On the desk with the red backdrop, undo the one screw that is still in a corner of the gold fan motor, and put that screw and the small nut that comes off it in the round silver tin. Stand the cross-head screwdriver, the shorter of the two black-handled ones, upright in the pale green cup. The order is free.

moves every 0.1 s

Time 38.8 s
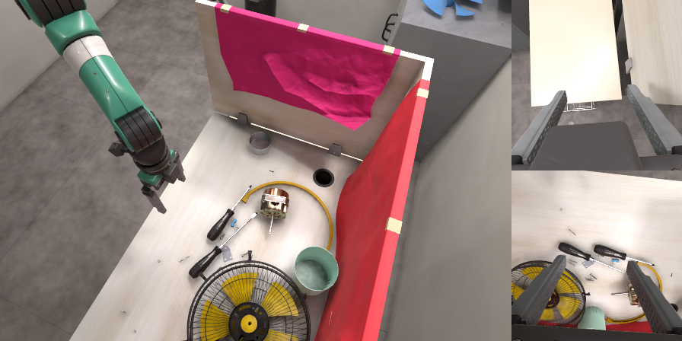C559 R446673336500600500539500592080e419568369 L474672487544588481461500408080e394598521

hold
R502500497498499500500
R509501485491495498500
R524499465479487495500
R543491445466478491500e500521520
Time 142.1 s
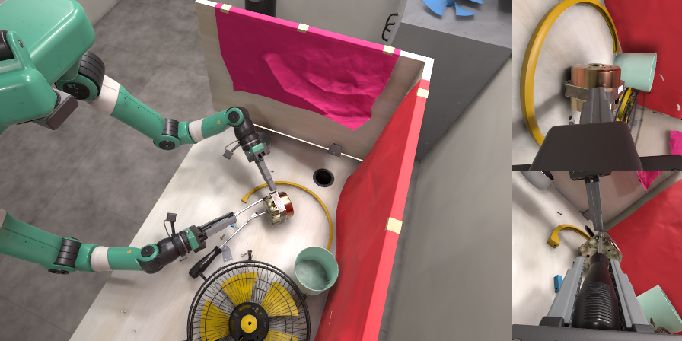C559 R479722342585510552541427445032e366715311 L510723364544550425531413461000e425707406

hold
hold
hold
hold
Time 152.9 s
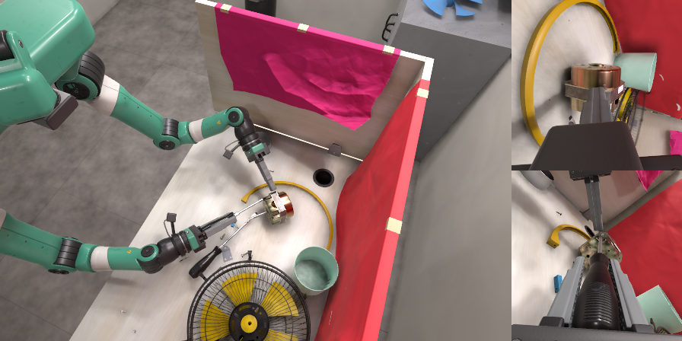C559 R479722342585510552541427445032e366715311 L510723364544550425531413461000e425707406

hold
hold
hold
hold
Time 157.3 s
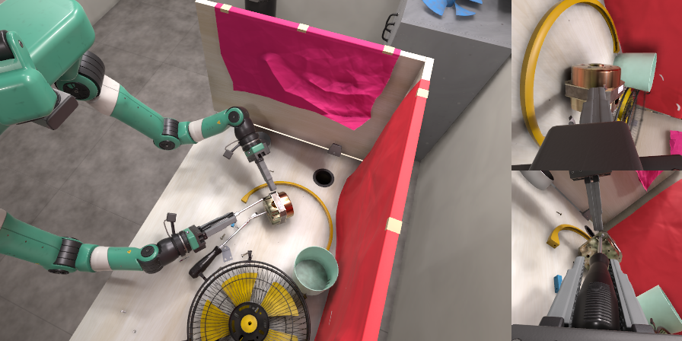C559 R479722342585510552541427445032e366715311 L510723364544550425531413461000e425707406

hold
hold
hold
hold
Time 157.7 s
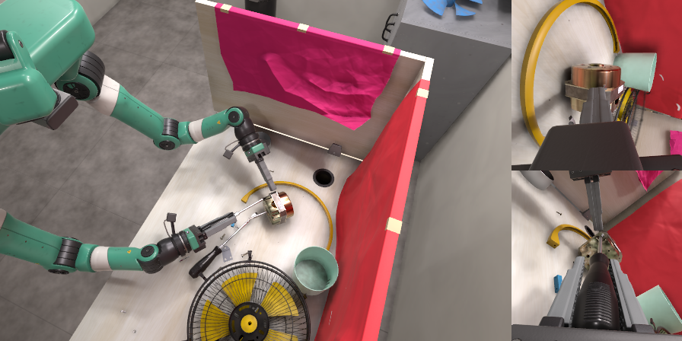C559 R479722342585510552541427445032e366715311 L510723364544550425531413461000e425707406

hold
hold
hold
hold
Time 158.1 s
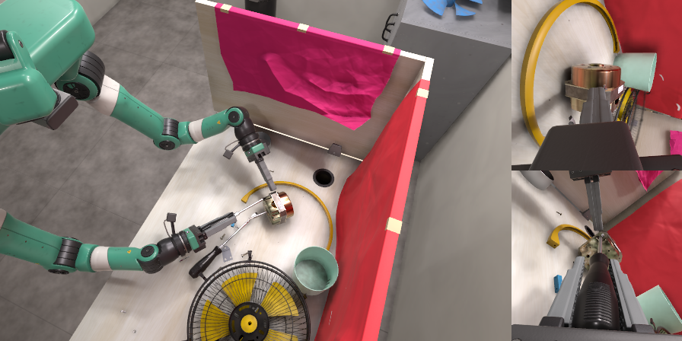C559 R479722342585510552541427445032e366715311 L510723364544550425531413461000e425707406

hold
hold
hold
hold
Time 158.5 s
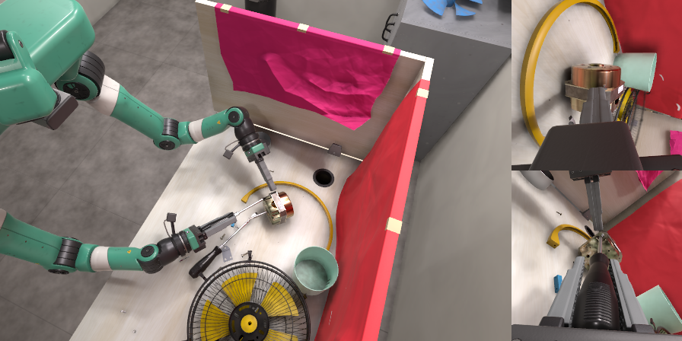C559 R479722342585510552541427445032e366715311 L510723364544550425531413461000e425707406

hold
hold
hold
hold
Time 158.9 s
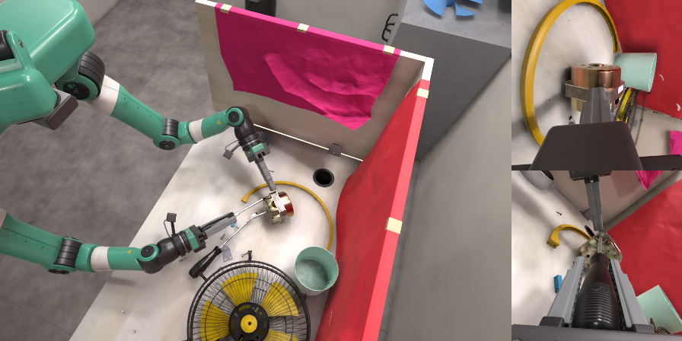C559 R479722342585510552541427445032e366715311 L510723364544550425531413461000e425707406

hold
hold
hold
hold
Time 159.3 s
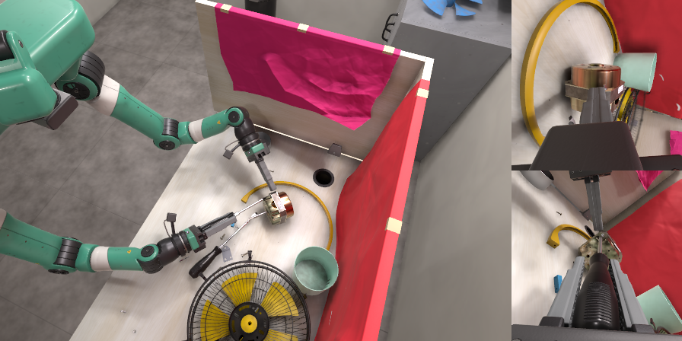C559 R479722342585510552541427445032e366715311 L510723364544550425531413461000e425707406

hold
hold
hold
hold
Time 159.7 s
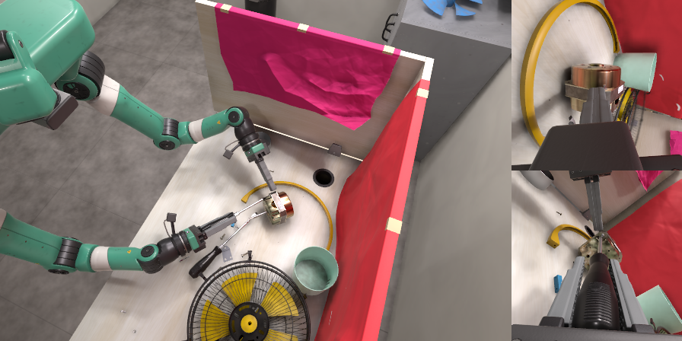C559 R479722342585510552541427445032e366715311 L510723364544550425531413461000e425707406

hold
hold
hold
hold
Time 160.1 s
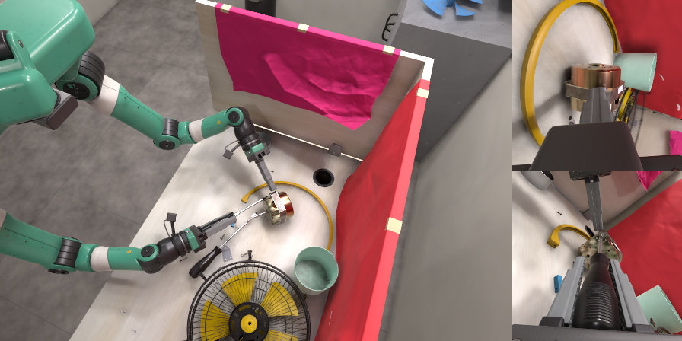C559 R479722342585510552541427445032e366715311 L510723364544550425531413461000e425707406

hold
hold
hold
hold
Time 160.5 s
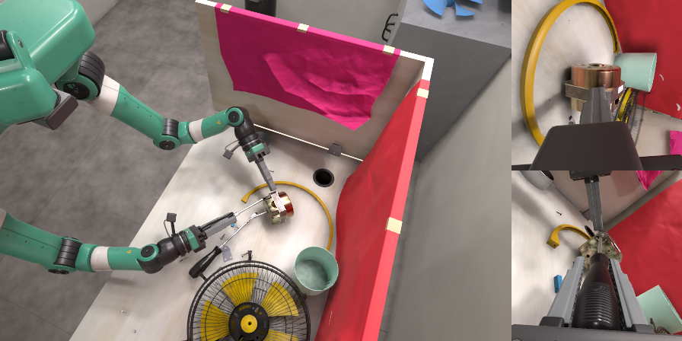C559 R479722342585510552541427445032e366715311 L510723364544550425531413461000e425707406

hold
hold
hold
hold
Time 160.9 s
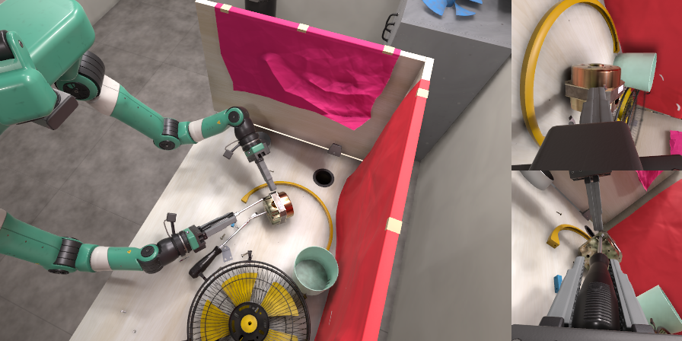C559 R479722342585510552541427445032e366715311 L510723364544550425531413461000e425707406

hold
hold
hold
hold
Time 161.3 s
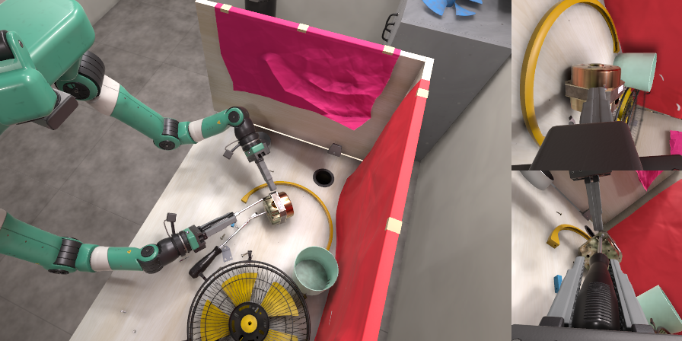C559 R479722342585510552541427445032e366715311 L510723364544550425531413461000e425707406

hold
hold
hold
hold
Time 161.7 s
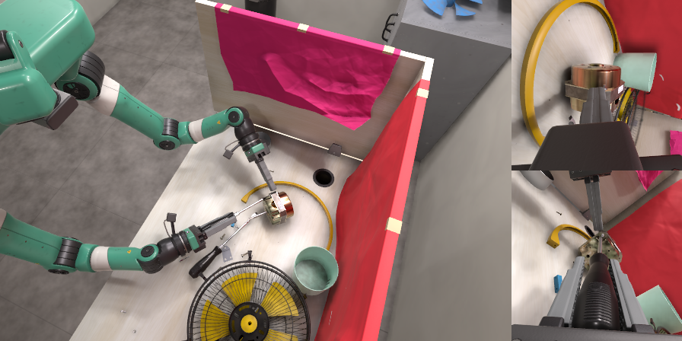C559 R479722342585510552541427445032e366715311 L510723364544550425531413461000e425707406

hold
hold
hold
hold
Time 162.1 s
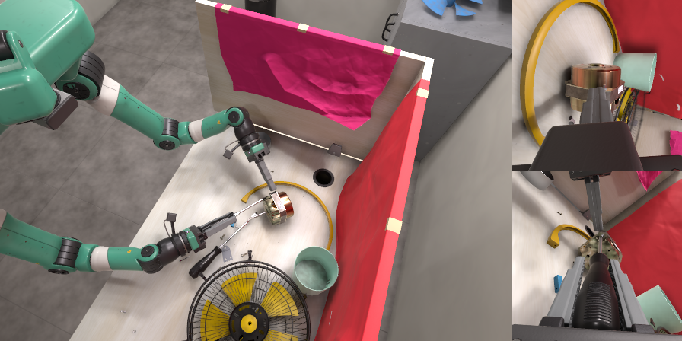C559 R479722342585510552541427445032e366715311 L510723364544550425531413461000e425707406

hold
hold
hold
hold
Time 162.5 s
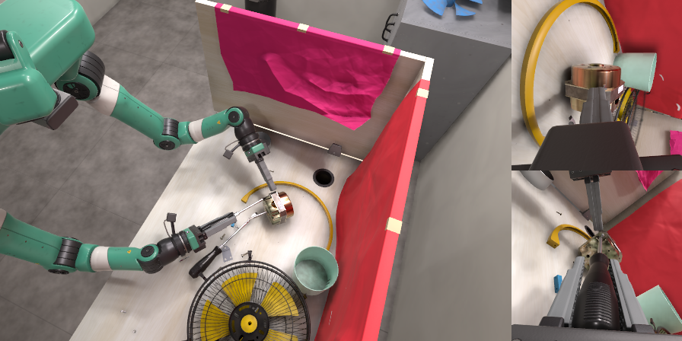C559 R479722342585510552541427445032e366715311 L510723364544550425531413461000e425707406

hold
hold
hold
hold
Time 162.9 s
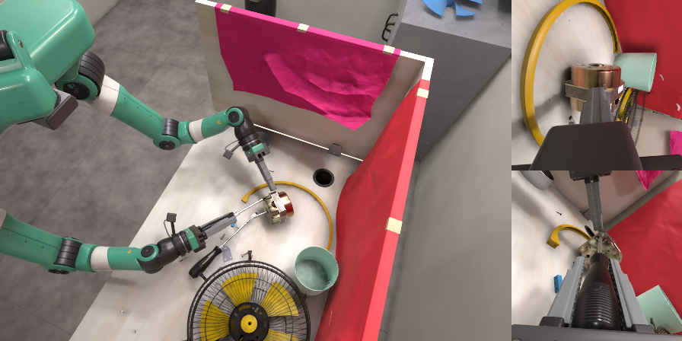C559 R479722342585510552541427445032e366715311 L510723364544550425531413461000e425707406

hold
hold
hold
hold
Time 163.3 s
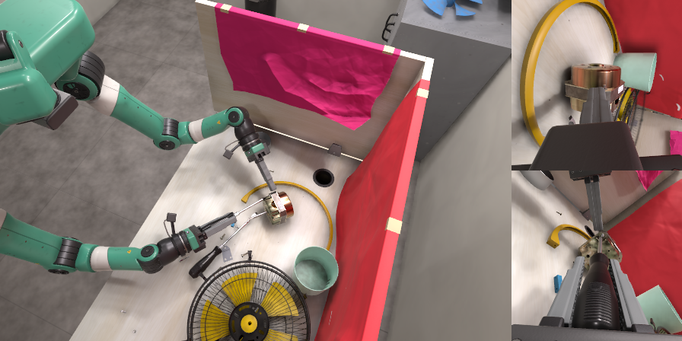C559 R479722342585510552541427445032e366715311 L510723364544550425531413461000e425707406

hold
hold
hold
hold
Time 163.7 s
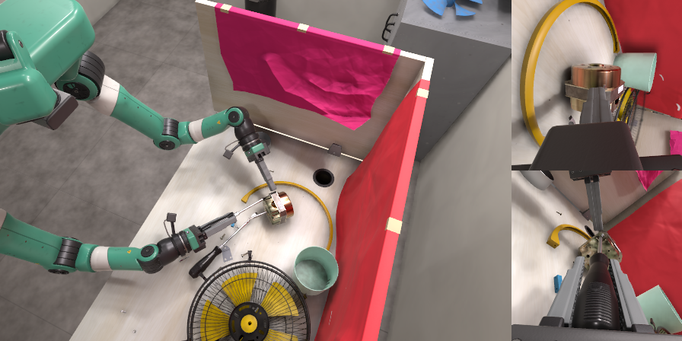C559 R479722342585510552541427445032e366715311 L510723364544550425531413461000e425707406

hold
hold
hold
hold
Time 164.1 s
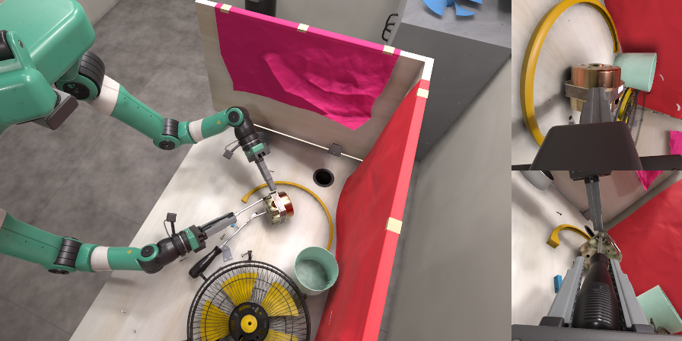C559 R479722342585510552541427445032e366715311 L510723364544550425531413461000e425707406

hold
hold
hold
hold
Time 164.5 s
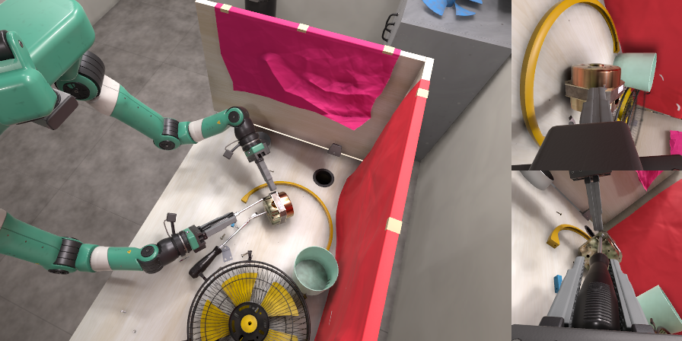C559 R479722342585510552541427445032e366715311 L510723364544550425531413461000e425707406

hold
hold
hold
hold
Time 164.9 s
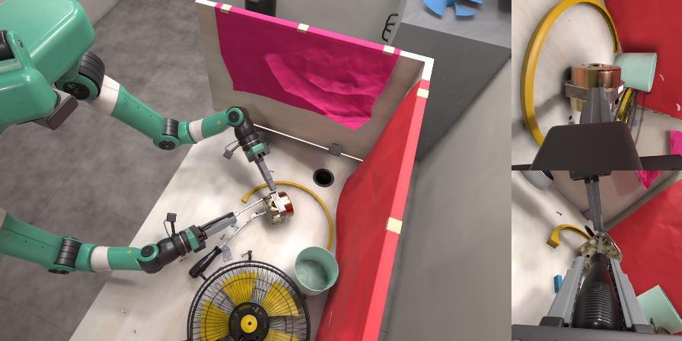C559 R479722342585510552541427445032e366715311 L510723364544550425531413461000e425707406

hold
hold
hold
hold
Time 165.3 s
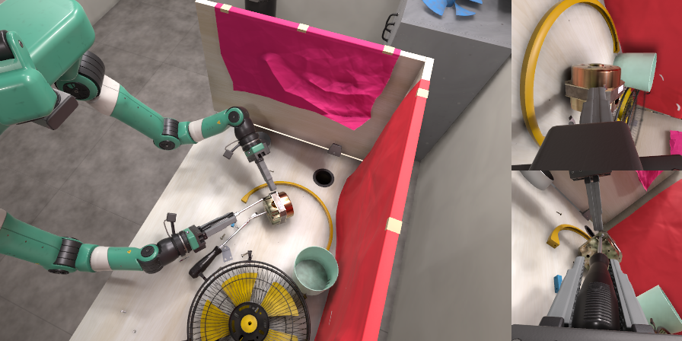C559 R479722342585510552541427445032e366715311 L510723364544550425531413461000e425707406

hold
hold
hold
hold
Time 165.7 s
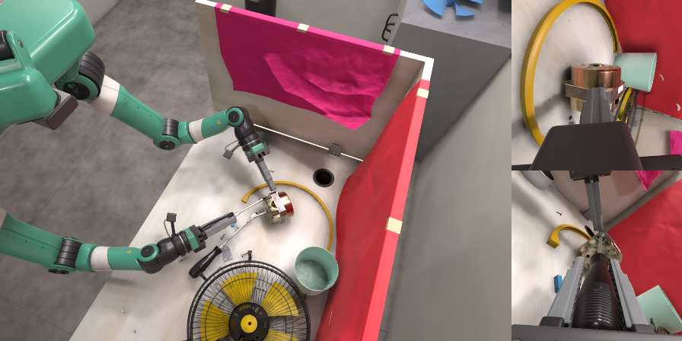C559 R479722342585510552541427445032e366715311 L510723364544550425531413461000e425707406

hold
hold
hold
hold
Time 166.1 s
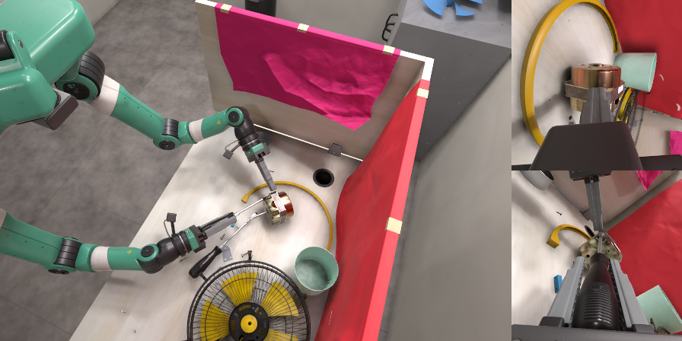C559 R479722342585510552541427445032e366715311 L510723364544550425531413461000e425707406

hold
hold
hold
hold
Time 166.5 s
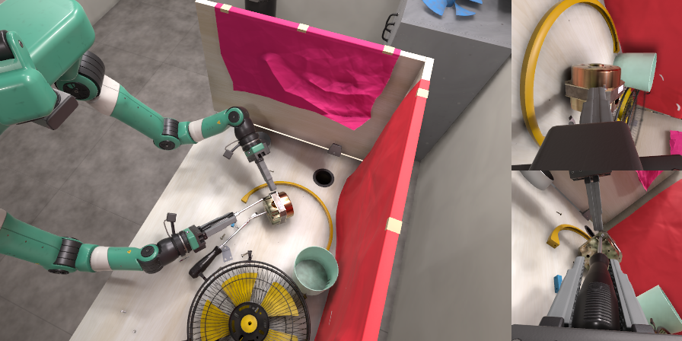C559 R479722342585510552541427445032e366715311 L510723364544550425531413461000e425707406

hold
hold
hold
hold
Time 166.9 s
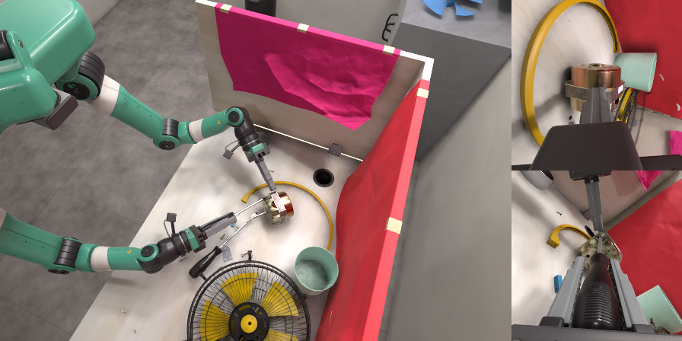C559 R479722342585510552541427445032e366715311 L510723364544550425531413461000e425707406

hold
hold
hold
hold
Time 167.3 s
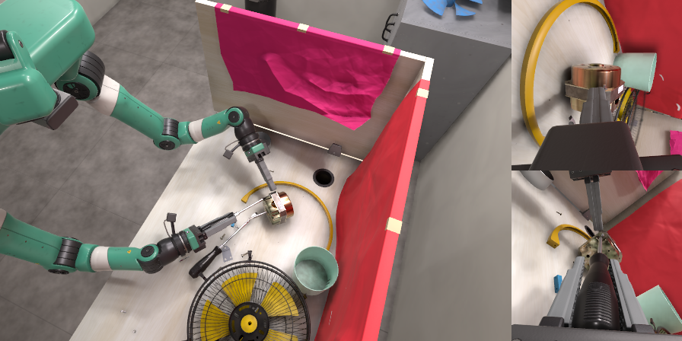C559 R479722342585510552541427445032e366715311 L510723364544550425531413461000e425707406

hold
R498500499
R494499498
R488496499
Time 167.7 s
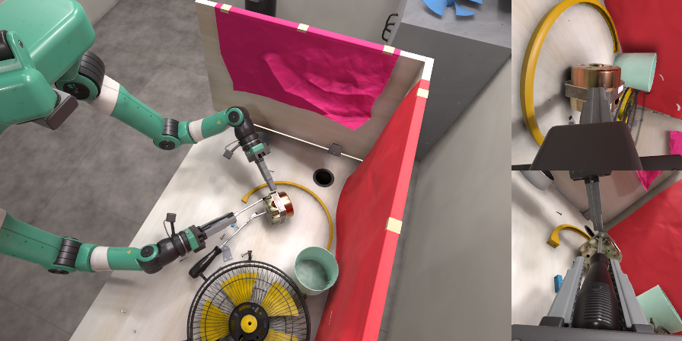C559 R479722341585510552541427445032e365715311 L510723364544550425531413461000e425707406

R483491502499499500500
R485487507497495500500
R490484512493490500500
R500484514488483500500 L498498503
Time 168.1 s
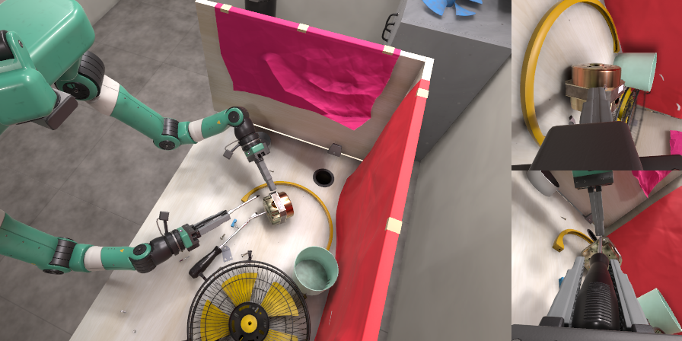C559 R474720343583511554543426449032e362716311 L510723364544550425531413461000e425707406

R508484512484478500500 L497495507
R511484506481473499500 L493490513497499502500
R511481498481472499500 L490485515493497506528
R510473488488475496500 L488481507482493516500
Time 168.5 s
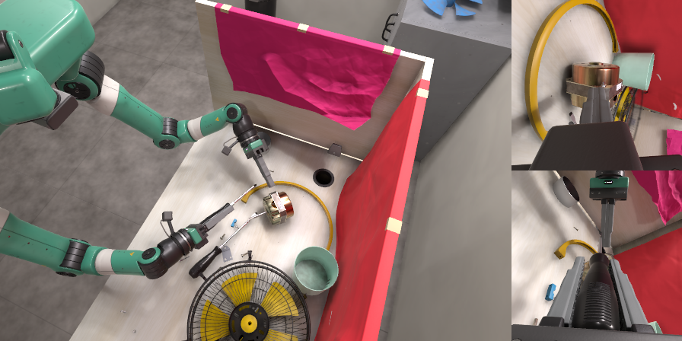C559 R477715346568521570552419474032e375712308 L508720366544549425533413463000e424707408

R511465480497480494500 L487479496471489526500
R515461476510491492500 L487478487463487534500
R520460475520501491500 L488478483459487539500
R524460477525506491500 L488478483457488542500
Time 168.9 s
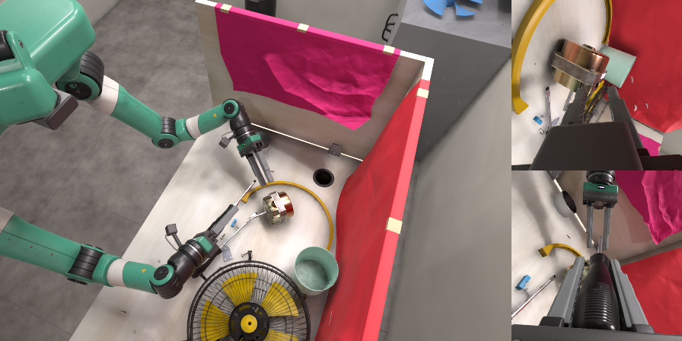C559 R481704340558515580550416480032e387705302 L505714364541536416560420496028e422708409

R526460479524507491500 L488478484457490544500
R522465484519504492500 L488477484458493545500
R517472489512502493500 L489477484459495546500
R509482494 L489477484459498547500
